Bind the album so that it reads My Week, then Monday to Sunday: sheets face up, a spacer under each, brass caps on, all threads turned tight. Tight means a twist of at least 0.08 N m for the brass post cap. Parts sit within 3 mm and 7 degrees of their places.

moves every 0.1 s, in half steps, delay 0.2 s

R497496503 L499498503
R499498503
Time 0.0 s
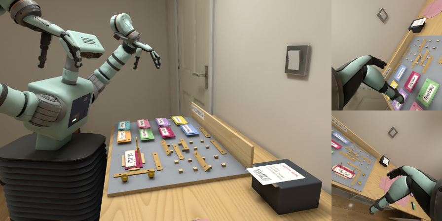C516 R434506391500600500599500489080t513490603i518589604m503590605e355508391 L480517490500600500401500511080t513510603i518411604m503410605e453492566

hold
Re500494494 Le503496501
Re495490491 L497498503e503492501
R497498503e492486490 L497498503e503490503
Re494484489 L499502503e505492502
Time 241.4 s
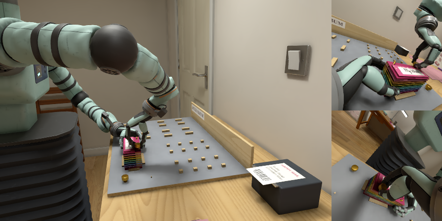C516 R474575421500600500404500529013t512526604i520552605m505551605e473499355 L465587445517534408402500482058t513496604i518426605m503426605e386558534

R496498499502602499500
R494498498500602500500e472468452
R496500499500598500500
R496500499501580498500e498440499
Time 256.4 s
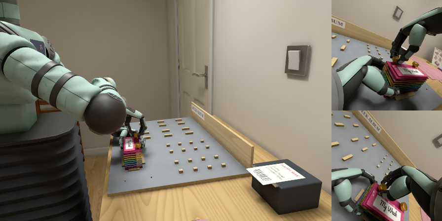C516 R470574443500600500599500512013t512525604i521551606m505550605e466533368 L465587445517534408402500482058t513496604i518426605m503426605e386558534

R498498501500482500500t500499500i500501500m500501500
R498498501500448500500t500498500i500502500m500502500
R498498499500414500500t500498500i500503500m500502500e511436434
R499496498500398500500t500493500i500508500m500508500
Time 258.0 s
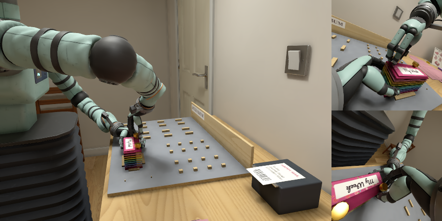C516 R471575443500600500421500562030t512518605i520560606m505561606e476506367 L465587445517534408402500482058t513496604i518426605m503426605e386558534

R498496501499396498500
R498496499498394499500
R498498499498394499500e498488585
R498498499499396498500
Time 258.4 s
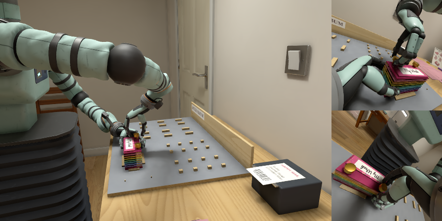C516 R470574443499600501403500476030t512518605i520560606m505561606e477507385 L465587445517534408402500482058t513496604i518426605m503426605e386558534

R499498498499396496500
R497498497499394498500e494488550
R499496498499394498500
R499498498499396498500
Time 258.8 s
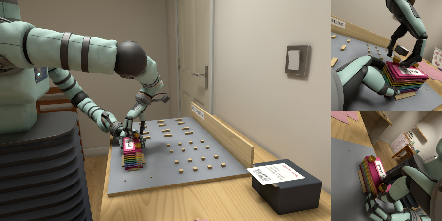C516 R470574444499600501450500413030t512518605i520560606m505561606e476504398 L465587445517534408402500482058t513496604i518426605m503426605e386558534

R498498499499396498500
R498498499501396498500
R499496498501398498500e502508480
R497496497501412498500
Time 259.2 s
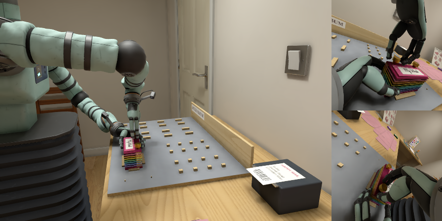C516 R470574444500600500519500402030t512518605i520560606m505561606e476506400 L465587445517534408402500482058t513496604i518426605m503426605e386558534

R496498499500450500500
hold
R500498500
hold
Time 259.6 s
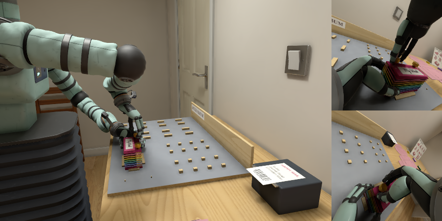C516 R470574443500600500566500425030t512518605i520560606m505561606e476508396 L465587445517534408402500482058t513496604i518426605m503426605e386558533

Rt500505500i500494500m500495500
Rt500506500i500493500m500494500
R499496498500504500500i500492500m500494500
Rt500505500i500492500m500494500
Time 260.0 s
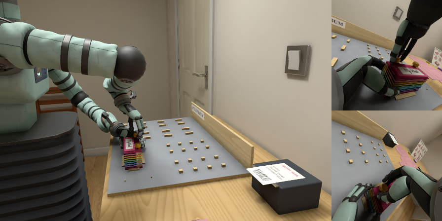C516 R470574444500600500565500424025t512520605i520557606m505558606e476508396 L465587445517534408402500482058t513496604i518426605m503426605e386558533

R498498499500506500500t500504500i500492499m500494500
R498498499500510500500t500505500i500498499m500494500
R498498499500524500500t501505498i499494498m500497498
R496498499500560500500t502511496i498492497m500495497
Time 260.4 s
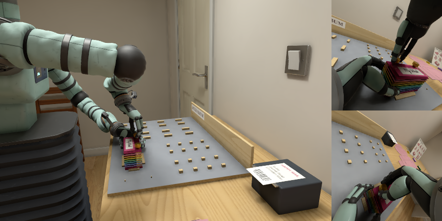C516 R470574443500600500561500421015t512524605i521551606m506552606e476507396 L465587445517534408402500482058t513496604i518426605m503426605e386558533

R498498499500592500500t502514495i498490497m499494496
R498496501500604500500t502513496i498491497
R498496499500604500500t502514496m499494497
R498496499500604500500t503515495i498489496m500492496
